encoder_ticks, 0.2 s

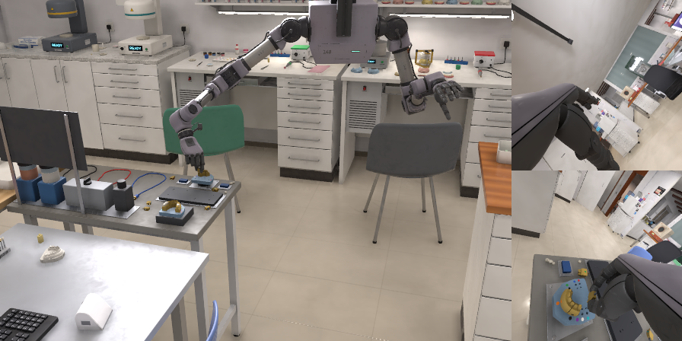R joints 4 55 63 93 -60 -69, 409 -609 75, 2 4 -100, 84 54 4, 4, tips 14 34 124, 22 60 126, 5 45 64, -12 42 57, -28 40 52. L joints 0 18 125 0 -35 0, 559 337 376, 80 19 -57, -60 25 -76, 96, tips 15 12 123, 26 -105 124, 5 -106 125, -16 -106 122, -40 -102 103. Torso joints 719. Base. Camera 2420 -220 958, -91 -7 -40, -6 100 -3
2095,2670,2761,3111,1363,1269,4,14,34,124,22,60,126,5,45,64,-12,42,57,-28,40,52,2048,2251,3471,2048,1649,2044,96,15,12,123,26,-105,124,5,-106,125,-16,-106,122,-40,-102,103,719,0,0,2048

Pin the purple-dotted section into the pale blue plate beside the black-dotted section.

2137,2664,2689,3124,1292,1159,0,16,41,122,21,53,123,5,45,64,-11,41,58,-27,40,52,2048,2251,3471,2048,1649,2044,96,15,12,123,26,-105,124,5,-106,125,-16,-106,122,-40,-102,103,718,0,0,2048
